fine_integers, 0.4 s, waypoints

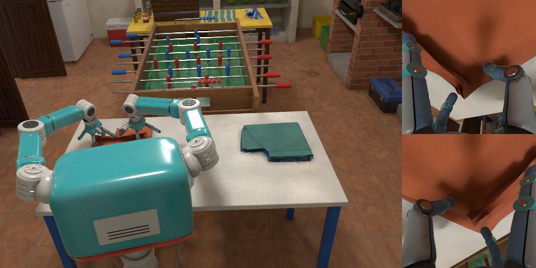R 606 -73 54, 29 -5 -96, 94 -17 29, 60, tips 0 -37 123, 94 0 111, 0 37 123, -96 0 108. L 650 134 41, 29 -6 -96, -94 18 -29, 60, tips 0 37 123, 92 0 112, 0 -37 123, -90 0 114. Base. Camera -931 -96 1055, 81 -15 -56, -21 -98 -5
60632,-7311,5422,22257,18580,2800,6047,0,-3680,12294,9353,0,11101,0,3707,12295,-9637,0,10818,65015,13359,4143,-18726,22596,-3377,6027,0,3687,12312,9168,0,11247,0,-3680,12301,-9024,0,11368,0,0,0

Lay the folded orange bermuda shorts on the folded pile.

60778,-7362,5585,22012,18365,3195,6042,0,-3735,12306,9652,0,10822,0,3789,12327,-9698,0,10788,65049,13366,4265,-18534,22361,-3772,6038,0,3722,12326,9481,0,10946,0,-3729,12310,-9313,0,11077,-14,-2,4
